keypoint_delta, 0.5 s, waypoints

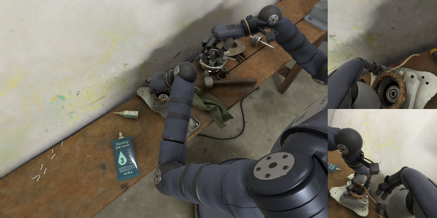R 146 580 584, -46 86 -20, -89 -46 6, 10, tips 15 34 125, 24 60 126, 7 59 126, -10 40 66, -22 39 60. L -26 717 528, 1 100 3, 82 1 -57, 96, tips 15 10 124, 24 -103 125, 6 -103 126, -10 -41 65, -22 -40 59. Base. Camera 783, -3 85 53, 100 3 0

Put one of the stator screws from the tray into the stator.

R500500500504502499496498500t500499500i499500500m500500500r500500500l500500500 L499477499499499498500499500t500500501i500500500m500499500r500500500l501500501 B500500500
